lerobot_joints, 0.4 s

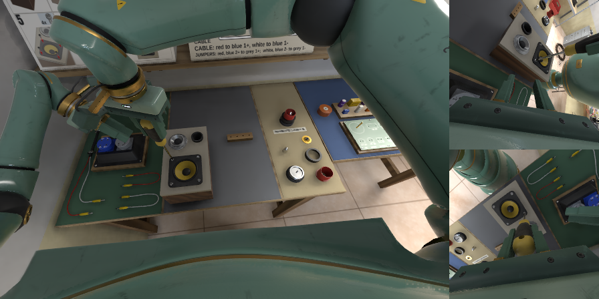R joints 111 -13 -101 79 -102 95 -102, 379 142 276, 0 0 -100, 30 95 0, 31. L joints 38 38 -14 83 150 -144 -164, 445 267 186, -25 -70 -67, -83 -20 52, 40. Torso joints 358. Base. Head -5 59. Camera 126 -5 597, 51 -4 -86, -9 -100 0
{"right_j1.pos": 111.0, "right_j2.pos": -13.2, "right_j3.pos": -100.5, "right_j4.pos": 78.9, "right_j5.pos": -101.6, "right_j6.pos": 95.1, "right_j7.pos": -102.0, "right_grip.pos": 28, "left_j1.pos": 38.1, "left_j2.pos": 37.8, "left_j3.pos": -14.2, "left_j4.pos": 82.7, "left_j5.pos": 149.8, "left_j6.pos": -144.0, "left_j7.pos": -163.7, "left_grip.pos": 36, "t1.pos": 358.4, "forward.pos": 0.0, "left.pos": 0.0, "turn_left.pos": 0.0, "pan.pos": -4.9, "tilt.pos": 59.4}

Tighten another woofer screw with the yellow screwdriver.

{"right_j1.pos": 111.4, "right_j2.pos": -13.1, "right_j3.pos": -101.2, "right_j4.pos": 79.0, "right_j5.pos": -100.7, "right_j6.pos": 94.4, "right_j7.pos": -114.5, "right_grip.pos": 1, "left_j1.pos": 38.1, "left_j2.pos": 37.8, "left_j3.pos": -14.2, "left_j4.pos": 82.7, "left_j5.pos": 149.8, "left_j6.pos": -144.0, "left_j7.pos": -163.7, "left_grip.pos": 36, "t1.pos": 358.5, "forward.pos": 0.1, "left.pos": 0.2, "turn_left.pos": 0.0, "pan.pos": -4.8, "tilt.pos": 59.4}
